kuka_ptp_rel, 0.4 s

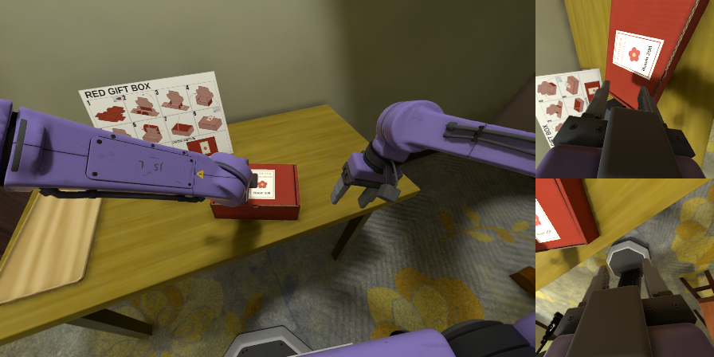R joints 165 67 28 128 -33 -91 83, 389 -251 162, 3 18 -98, -19 -96 -18, 60. L joints 149 7 46 118 -84 -45 21, 499 -6 150, 64 -13 -75, -74 14 -66, 52. Torso joints 635. Base. Camera 128 -13 569, 66 -11 -75, -16 -99 0

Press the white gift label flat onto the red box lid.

R: PTP_REL {A1 -0.03, A2 0.08, A3 -0.05, A4 -0.04, A5 -0.06, A6 -0.01, A7 -0.07}
L: PTP_REL {A1 2.70, A2 10.65, A3 0.80, A4 -0.11, A5 14.12, A6 -7.17, A7 -15.97}
L: GRIP(59.9)
